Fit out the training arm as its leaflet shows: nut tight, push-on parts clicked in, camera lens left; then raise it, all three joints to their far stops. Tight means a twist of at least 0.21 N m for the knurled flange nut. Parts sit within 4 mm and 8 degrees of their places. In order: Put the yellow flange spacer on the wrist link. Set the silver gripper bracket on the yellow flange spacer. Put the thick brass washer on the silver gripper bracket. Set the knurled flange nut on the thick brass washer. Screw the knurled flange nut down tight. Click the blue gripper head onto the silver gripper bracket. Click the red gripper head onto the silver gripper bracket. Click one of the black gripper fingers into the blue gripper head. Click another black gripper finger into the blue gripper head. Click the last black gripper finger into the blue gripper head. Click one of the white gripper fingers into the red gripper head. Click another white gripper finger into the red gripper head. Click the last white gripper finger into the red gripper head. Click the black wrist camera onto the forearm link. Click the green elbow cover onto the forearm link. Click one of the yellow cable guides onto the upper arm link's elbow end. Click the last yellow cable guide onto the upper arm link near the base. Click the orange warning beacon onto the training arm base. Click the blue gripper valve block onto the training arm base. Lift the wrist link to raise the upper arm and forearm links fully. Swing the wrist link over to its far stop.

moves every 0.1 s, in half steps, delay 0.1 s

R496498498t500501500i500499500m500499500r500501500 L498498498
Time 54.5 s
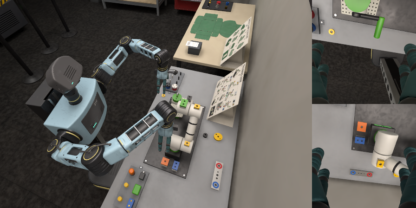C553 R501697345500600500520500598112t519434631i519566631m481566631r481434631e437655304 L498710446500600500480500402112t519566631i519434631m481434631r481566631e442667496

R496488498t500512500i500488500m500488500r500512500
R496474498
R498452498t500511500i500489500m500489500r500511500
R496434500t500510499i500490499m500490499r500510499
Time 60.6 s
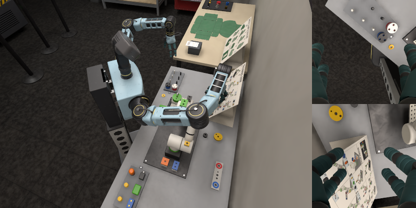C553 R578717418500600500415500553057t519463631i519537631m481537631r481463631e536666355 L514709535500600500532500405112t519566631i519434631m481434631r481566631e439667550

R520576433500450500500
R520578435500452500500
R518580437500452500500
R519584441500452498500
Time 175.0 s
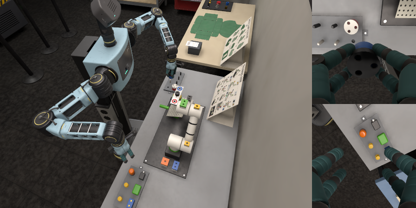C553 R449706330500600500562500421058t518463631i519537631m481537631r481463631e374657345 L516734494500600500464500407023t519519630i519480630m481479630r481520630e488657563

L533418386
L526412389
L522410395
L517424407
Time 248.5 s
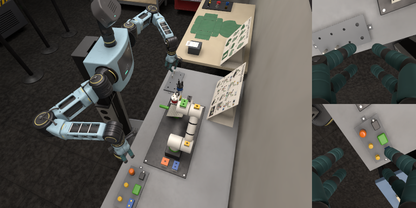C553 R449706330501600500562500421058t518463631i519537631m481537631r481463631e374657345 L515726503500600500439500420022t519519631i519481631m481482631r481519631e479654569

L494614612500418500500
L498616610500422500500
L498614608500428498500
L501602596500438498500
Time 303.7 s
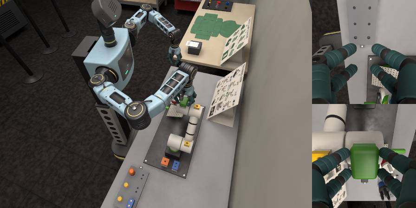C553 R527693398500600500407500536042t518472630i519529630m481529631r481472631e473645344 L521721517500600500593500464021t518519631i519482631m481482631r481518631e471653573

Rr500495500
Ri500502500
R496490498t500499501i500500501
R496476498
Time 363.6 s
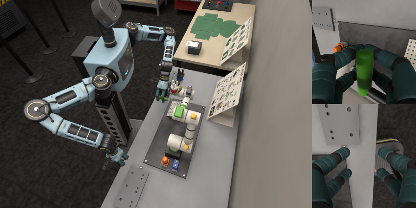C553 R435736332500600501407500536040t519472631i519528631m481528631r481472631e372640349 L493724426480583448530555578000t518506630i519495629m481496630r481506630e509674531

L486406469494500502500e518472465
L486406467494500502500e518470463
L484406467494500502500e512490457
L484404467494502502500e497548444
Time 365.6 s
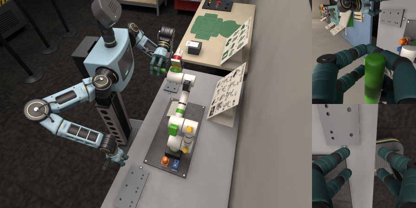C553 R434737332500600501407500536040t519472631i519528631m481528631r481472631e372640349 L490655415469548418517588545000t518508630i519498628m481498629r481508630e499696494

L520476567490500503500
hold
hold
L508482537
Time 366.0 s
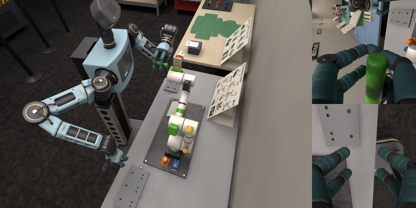C553 R434737331501600501407500537040t519472631i519528631m481528631r481472631e372640349 L492652421467539414513592536000t518508630i519498627m481499628r481509631e496700499

hold
hold
L499486516500500500500
hold
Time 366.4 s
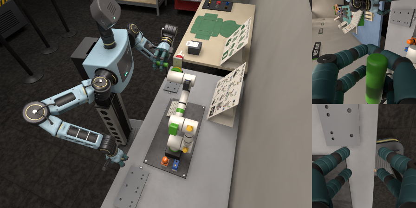C553 R434737331500600501407500536040t519472631i519528631m481528631r481472631e372640349 L493652422467538413513593535000t518509631i519499627m481500627r481510631e495701500

hold
hold
hold
R498496506 L499488516
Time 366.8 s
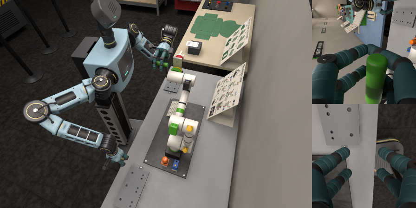C553 R435737332500600501407500536040t519472631i519528631m481528631r481472631e372640349 L493652422467535412512594533000t518509631i519499627m481500627r481510631e494702500

L499490516t500480489i500518487m500519486r500471481
L499492516i500517487m500518486r500471480
L499494514t501481489m500517486
L499496514i500516487r500472481
L499496512t500483489m500516486r500473481
L497498512t500484490i500516487r500474482
L497498510i500516487m500516487r500475482
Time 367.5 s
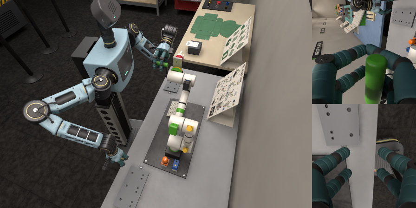C553 R434737332500600501407500536040t519472631i519528631m481528631r481472631e372640349 L492653422467536413513593534000t518507629i519497627m481499626r481508630e494702500

L497500510t500486491i500515488m500516488r500477483
L498498508t500485491i500517488m500517488r500476483
L496494504t500485492r500475484
L494488498i500518489m500518489
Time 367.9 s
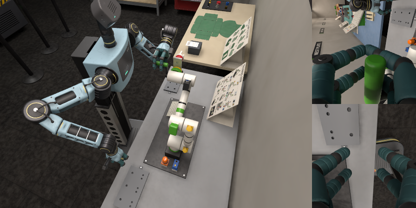C553 R435737332500600501407500536040t519472631i519528631m481528631r481472631e372640349 L492653422467537413513593534000t518506628i519496625m481498625r481508629e495702500

L492484492t500484492i500519489m500519489r500474484
L491480489
L490482491t500482491r500473483
L494492496i500519489m500519489r500472483
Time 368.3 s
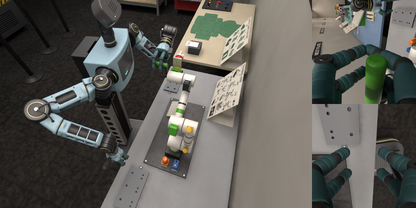C553 R435736332500600501407500536040t519472631i519528631m481528631r481472631e372640349 L492652420467537413513593534000t518507629i519497626m481499625r481508629e496701498

L494494500
Lm500520489
Lm500520488
Lt501480490i500520488r500470482
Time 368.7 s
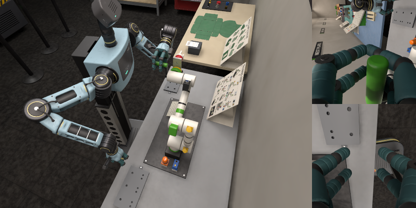C553 R435736333500600501407500536040t519472631i519528631m481528631r481472631e372640349 L492652420467536413513593534000t518507629i519497626m481500626r481509630e496700498

L496506500t500489495i500511494m500511493r500482491
L496516504t500499499i500501499m500501499r500498499
L496520504t500502500i500499500m500498500r500502500
L498516506t500506501i500495501m500493501r500505500
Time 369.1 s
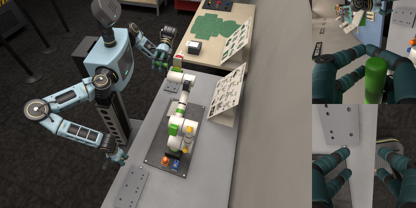C553 R434736332500600501407500536040t519472631i519528631m481528631r481472631e372640349 L491653420467537413513593534000t518508629i519496627m481499627r481510631e495701498

L500510504t500517501i500481503m500479503r500516500
Lt500517501i500480503m500477503r500515500
Li500482503m500481503r500513500
Lt500506500i500489501m500489501r500507500
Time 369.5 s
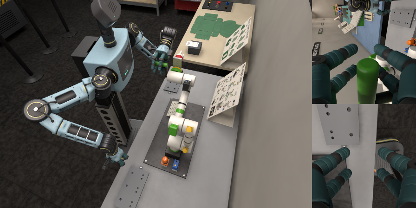C553 R435736332500600501407500536040t519472631i519528631m481528631r481472631e372640349 L491655420467538413513593535027t518524631i519481630m481481630r481523631e495702500

Li500494501m500494501
hold
L503492516t500511500i500488500m500488500r500511500e500500498
L514482541i500489500m500489500e506496506
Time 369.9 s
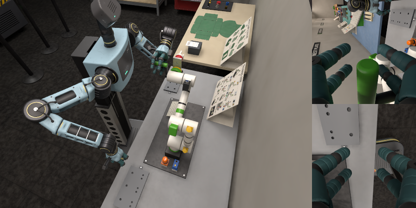C553 R434736332500600501407500536040t519472631i519528631m481528631r481472631e372640349 L491655420467538413513593536039t518527631i519473631m481473631r481528631e495702500

L520474565
L525468582e524482543
L523468589e528476572
L517470597e527470596
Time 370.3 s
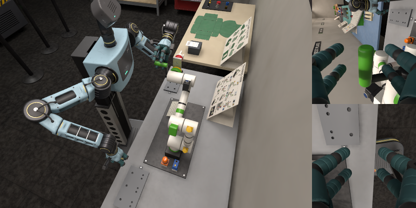C553 R435736332500600501407500536040t519472631i519528631m481528631r481472631e372640349 L495651430467538413513593535059t518538631i519463631m481463631r481537631e496700502

L508474599e518470611
L505476596e508468615
L501480580e500472598
L499486552e496480564
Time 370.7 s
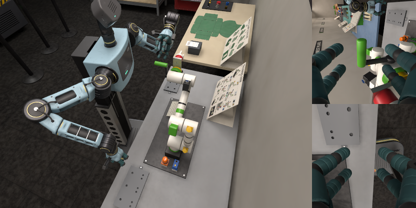C553 R435736333500600501407500536040t519472631i519528631m481528631r481472631e372640349 L497646446468538413513593535059t518538631i519462631m481463631r481538631e500696519

hold
hold
hold
hold
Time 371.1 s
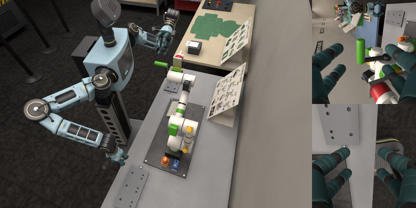C553 R434736333500600501407500536040t519472631i519528631m481528631r481472631e372640349 L497645450467538413513593535059t518538631i519462631m481463631r481538631e499693527

hold
hold
hold
hold
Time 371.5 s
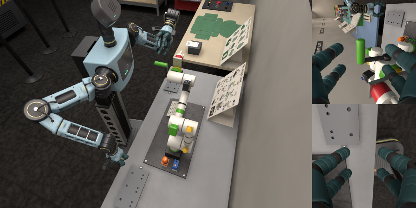C553 R435736333500600501407500536040t519472631i519528631m481528631r481472631e372640349 L497645450467538413513593535059t518538631i519462631m481463631r481538631e499693527

hold
hold
hold
hold
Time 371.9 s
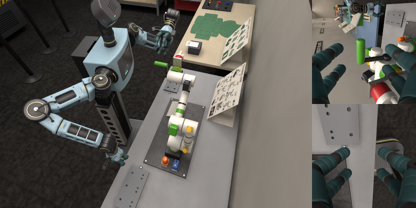C553 R435736332500600501407500536040t519472631i519528631m481528631r481472631e372640349 L497645450467538413513593535059t518538631i519462631m481463631r481538631e499693527

done
